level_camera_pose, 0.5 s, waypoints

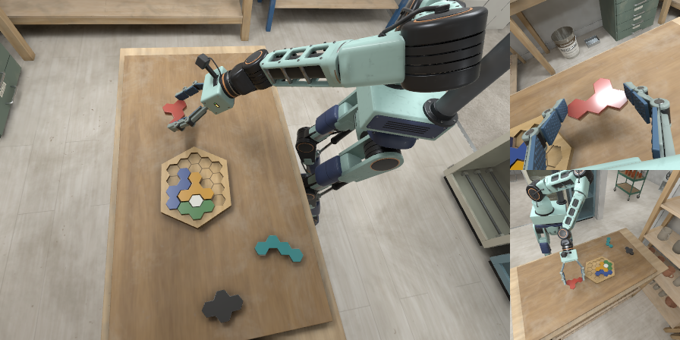R -147 616 493, -76 65 3, 5 1 100, 99. Base. Camera 719, 10 88 46, 99 -12 0
R463654373424565503505501600099 B500500500

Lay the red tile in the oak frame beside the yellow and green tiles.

R488655333425565492490500599089
